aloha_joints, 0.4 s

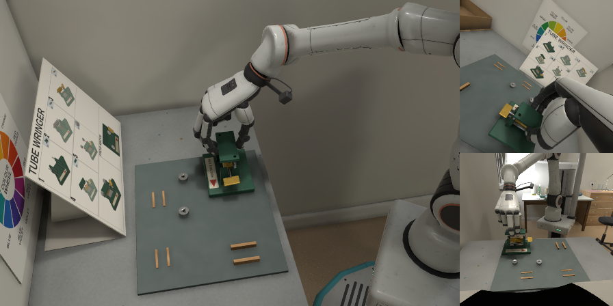R joints 12 6 110 25 50 -82, 611 -1 125, -1 0 -100, 83 55 -1, 42, tips 21 33 176, 33 97 178, 9 96 178, -14 60 80, -31 59 72. Torso joints 396. Base. Camera 251 732 934, 30 -63 -72, -91 -41 -2
[0.202, 0.107, 1.921, 0.445, 0.877, -1.435, 0.31, 0.021, 0.033, 0.176, 0.033, 0.097, 0.178, 0.009, 0.096, 0.178, -0.014, 0.060, 0.080, -0.031, 0.059, 0.072, 0.396, 0.000, 0.000, 0.000]

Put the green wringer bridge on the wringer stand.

[0.192, 0.104, 1.924, 0.434, 0.866, -1.427, 0.20, 0.023, 0.057, 0.170, 0.032, 0.085, 0.175, 0.008, 0.084, 0.174, -0.014, 0.060, 0.079, -0.030, 0.059, 0.072, 0.396, 0.000, 0.000, 0.000]
